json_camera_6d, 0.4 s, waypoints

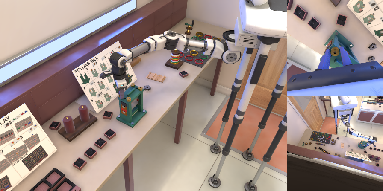R -124 -6 1383, 0 75 66, -30 -63 72, 30. Base. Camera 1110, 0 -75 -66
{"arm": {"position": [-0.124, -0.006, 1.383], "rotation": [-0.953, 0.201, -0.226, -0.302, -0.627, 0.718], "gripper": 0.030}, "base": [0.000, 0.000, 0.000]}

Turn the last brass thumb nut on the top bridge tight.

{"arm": {"position": [-0.124, -0.006, 1.384], "rotation": [-0.295, 0.627, -0.721, -0.956, -0.189, 0.226], "gripper": 0.030}, "base": [0.000, 0.000, 0.000]}
